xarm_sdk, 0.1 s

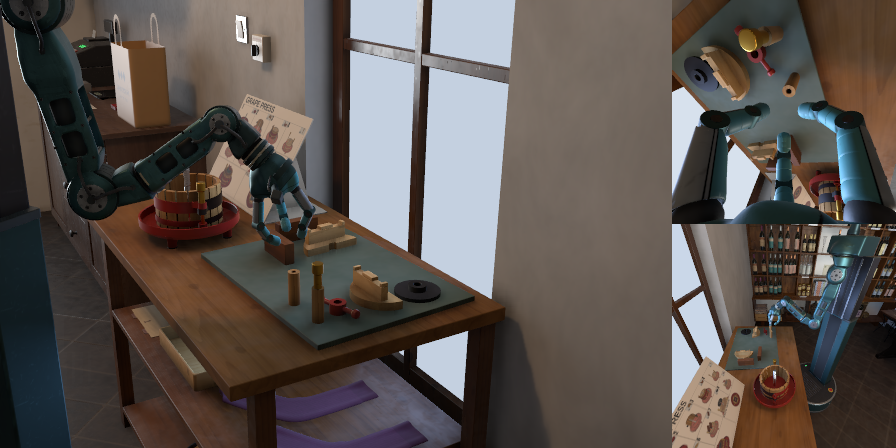R 317 -334 168, 24 -10 -96, -11 98 -13, 40, tips 0 -28 152, 24 14 153, -25 14 153. Base. Camera -836 -1065 678, 83 45 -34, 48 -88 0
arm.set_servo_cartesian([316.7, -334.4, 168.4, -172.1, 13.1, -171.7])
arm.set_gripper_position(230)
arm.move_thumb(0.0, -28.2, 152.3)
arm.move_index(24.4, 14.1, 152.7)
arm.move_middle(-24.6, 14.2, 152.8)
base.move(0.0, 0.0, 0.0)

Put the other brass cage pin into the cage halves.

arm.set_servo_cartesian([292.3, -379.5, 164.4, -171.6, 13.4, -175.0])
arm.set_gripper_position(229)
arm.move_index(24.6, 14.1, 152.6)
arm.move_middle(-24.8, 14.2, 152.8)
base.move(-0.2, 0.0, 0.0)
